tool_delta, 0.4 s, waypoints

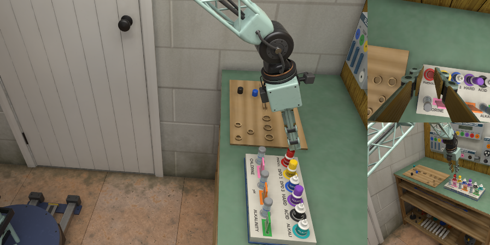R 333 696 755, 34 94 -3, -10 0 -99, 30. Camera 821, 0 64 77, 100 0 0

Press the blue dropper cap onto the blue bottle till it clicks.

R478351476500500500505
